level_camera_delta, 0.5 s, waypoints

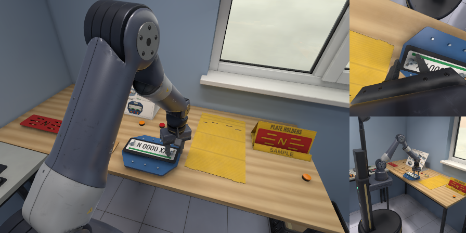R 28 561 505, 0 100 0, -94 0 -34, 44. Base. Camera 1426, 3 60 80, 100 -5 0

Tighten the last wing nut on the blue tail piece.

R503500508500499500500 B500500500
